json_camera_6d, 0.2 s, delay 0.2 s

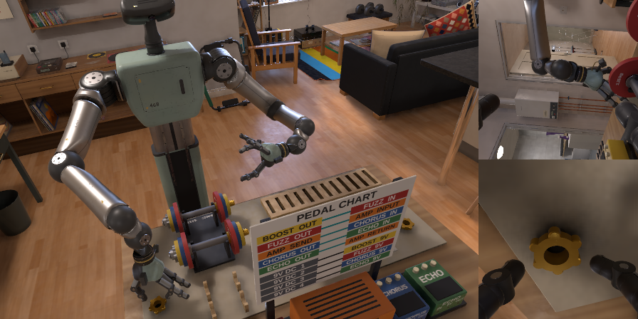R -261 426 1018, 11 90 42, 99 -11 -3, 56, tips 0 -38 145, 23 99 133, 0 35 146, -23 100 131. L 16 18 1151, -86 32 -39, 5 83 56, 100, tips 0 60 145, 23 -102 129, 0 -58 146, -23 -102 129. Base. Camera 980, -8 -81 -59
{"right": {"position": [-0.261, 0.426, 1.018], "rotation": [-0.022, -0.416, 0.909, 0.994, -0.110, -0.026], "gripper": 0.056, "thumb": [0.000, -0.038, 0.145], "index": [0.023, 0.099, 0.133], "middle": [0.000, 0.035, 0.146], "ring": [-0.023, 0.100, 0.131]}, "left": {"position": [0.016, 0.018, 1.151], "rotation": [-0.503, -0.466, 0.728, 0.048, 0.826, 0.562], "gripper": 0.100, "thumb": [0.000, 0.060, 0.145], "index": [0.023, -0.102, 0.129], "middle": [0.000, -0.058, 0.146], "ring": [-0.023, -0.102, 0.129]}, "base": [0.000, 0.000, 0.000]}

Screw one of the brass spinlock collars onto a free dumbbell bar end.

{"right": {"position": [-0.256, 0.454, 1.030], "rotation": [-0.021, -0.416, 0.909, 0.994, -0.105, -0.026], "gripper": 0.056, "thumb": [0.000, -0.037, 0.145], "index": [0.023, 0.103, 0.129], "middle": [0.000, 0.036, 0.146], "ring": [-0.023, 0.103, 0.129]}, "left": {"position": [0.017, 0.017, 1.151], "rotation": [-0.503, -0.466, 0.728, 0.047, 0.826, 0.562], "gripper": 0.100, "thumb": [0.000, 0.060, 0.145], "index": [0.023, -0.102, 0.129], "middle": [0.000, -0.058, 0.146], "ring": [-0.023, -0.102, 0.129]}, "base": [0.000, 0.000, 0.000]}
